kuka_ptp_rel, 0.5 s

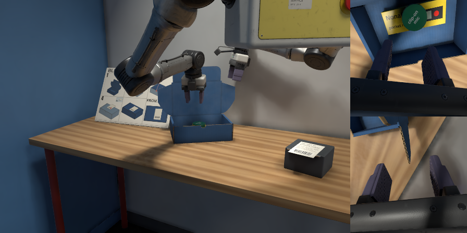R joints 54 14 -53 76 57 -94 -42, 597 -58 245, 1 21 -98, 100 -4 0, 60. L joints 40 28 -54 96 43 -89 26, 529 138 167, 17 -8 -98, -40 -92 0, 47. Torso joints 501. Camera -689 383 437, 96 -12 -27, -14 -99 -2

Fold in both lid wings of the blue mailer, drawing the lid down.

R: PTP_REL {A1 0.13, A2 -0.11, A3 -0.02, A4 -0.25, A5 0.06, A6 -0.15, A7 -0.02}
R: GRIP(30.0)
L: PTP_REL {A1 6.42, A2 10.99, A3 1.97, A4 2.71, A5 17.59, A6 -0.33, A7 -35.61}
L: GRIP(32.4)
